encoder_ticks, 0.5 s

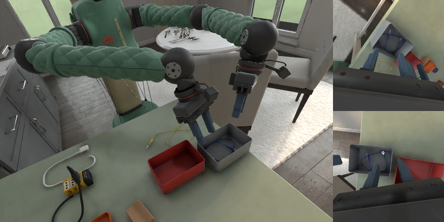R joints 101 21 -103 62 -92 66 -152, 1090 -130 931, 42 8 -90, 25 -97 3, 43. L joints 92 13 -84 43 102 -79 53, 1091 5 940, 11 -34 -93, 38 -85 36, 47. Torso joints 514. Camera 1326 -372 1309, -68 37 -64, 56 82 -13
3192,2288,880,2755,998,2794,320,43,3097,2195,1096,2540,3205,1151,2650,47,514

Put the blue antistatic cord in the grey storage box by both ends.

3211,2308,894,2747,1014,2817,285,50,3115,2232,1112,2576,3202,1121,2658,50,514
